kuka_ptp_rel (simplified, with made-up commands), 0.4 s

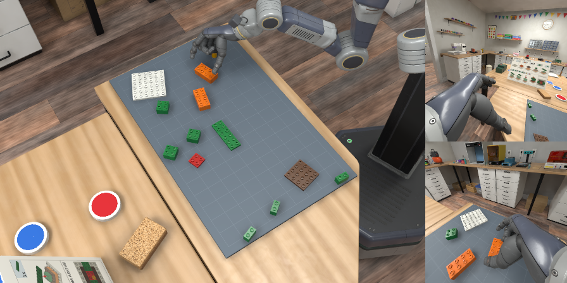R joints 67 8 -19 114 -3 -71 59, 385 -535 67, 62 -3 -79, -6 -100 0, 47, tips 15 4 125, 15 90 126, 6 44 74, -10 40 66, -22 40 59. L joints -74 65 69 144 -24 -91 -8, 426 105 286, 51 -57 -64, -85 -42 -30, 96, tips 15 12 123, 21 -106 124, 4 -106 125, -13 -107 122, -28 -104 102. Torso joints 587. Base. Camera 1055 90 1125, -39 -35 -85, -63 78 -4

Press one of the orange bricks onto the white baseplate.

R: PTP_REL {A1 0.61, A2 -1.53, A3 0.56, A4 -0.17, A5 1.07, A6 1.71, A7 -1.90}
R: GRIP(49.9)
